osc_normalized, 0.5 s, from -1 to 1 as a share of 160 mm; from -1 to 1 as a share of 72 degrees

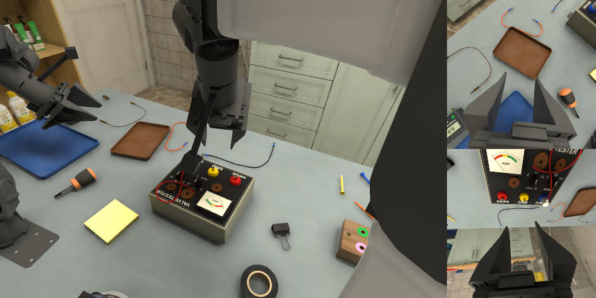R 302 -45 164, 45 13 -89, -25 97 2, 49. L 353 322 120, 40 -50 -77, -85 -51 -11, 53. Camera -30 -184 441, 72 28 -63, 38 -93 2

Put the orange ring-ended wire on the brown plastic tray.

[-0.105, -0.277, 0.106, -0.005, -0.002, 0.000, -0.29, 0.314, -0.223, -0.064, 0.378, -0.134, -0.481, -0.12]
